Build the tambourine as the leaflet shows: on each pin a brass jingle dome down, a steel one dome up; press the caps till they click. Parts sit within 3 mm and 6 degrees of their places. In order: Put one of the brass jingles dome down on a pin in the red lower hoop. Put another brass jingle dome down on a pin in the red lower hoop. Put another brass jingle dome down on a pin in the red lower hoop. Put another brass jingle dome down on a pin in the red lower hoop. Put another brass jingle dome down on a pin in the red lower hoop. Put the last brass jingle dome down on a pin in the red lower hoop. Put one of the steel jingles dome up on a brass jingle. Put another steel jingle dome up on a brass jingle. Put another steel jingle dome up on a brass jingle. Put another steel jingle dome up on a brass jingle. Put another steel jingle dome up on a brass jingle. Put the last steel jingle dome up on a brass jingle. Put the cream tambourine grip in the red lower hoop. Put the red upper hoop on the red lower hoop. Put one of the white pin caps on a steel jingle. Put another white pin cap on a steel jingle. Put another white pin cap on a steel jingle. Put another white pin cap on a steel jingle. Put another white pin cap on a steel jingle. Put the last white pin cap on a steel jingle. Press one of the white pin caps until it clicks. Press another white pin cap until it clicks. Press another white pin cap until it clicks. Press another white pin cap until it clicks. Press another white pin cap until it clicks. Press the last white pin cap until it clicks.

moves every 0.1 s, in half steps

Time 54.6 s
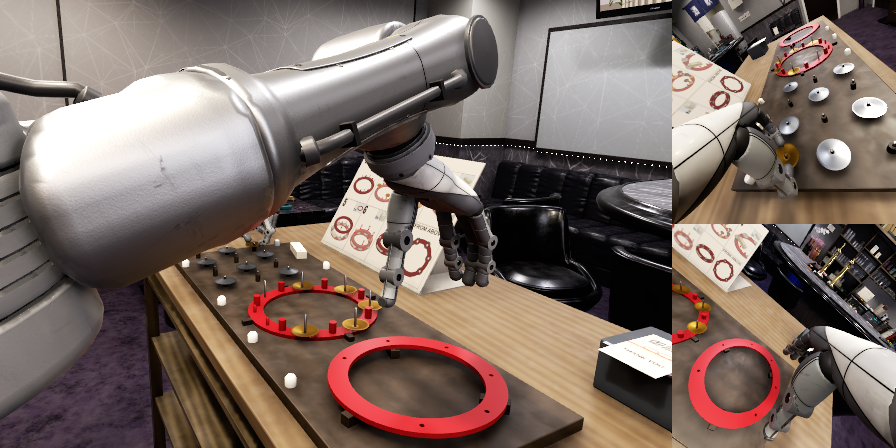C514 R525546378500600500580500560104t509490633i525612635m507613635r489613631e464514288 L452584540492599489421500561018t516474622i518426623m507453572r489456563e353518553

L499482498
L499472496500502500500m500499497r500499498
L501464487
L507458465500506500500
L513460439500508500500
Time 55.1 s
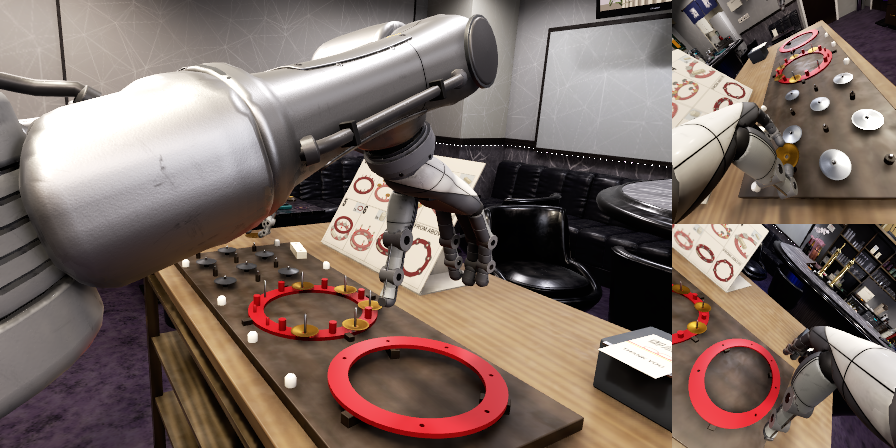C514 R525546378500600500580500560104t509490633i525612635m507613635r489613631e464513288 L453577537491599489422500563018t516474622i518426623m507452568r489454561e353515553

L519472413500510500500e528488495
L521486399500514500500e541490492
L522496393500516500500e547494491
L523498392499516498500
L523498392497516500500
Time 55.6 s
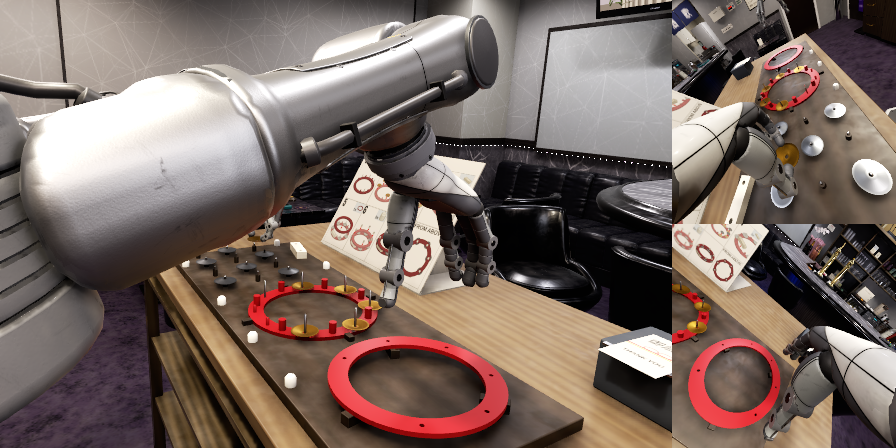C514 R525546378500600500580500560104t509490633i525612635m507613635r489613631e464514288 L459574512490599491430499572018t516474622i518426623m507452568r489454561e362513551

L522498393497516500500
L522498393500516500500
L522498393500514500500e565498478
L523498392499514498500e567496474
L523498395499514498500
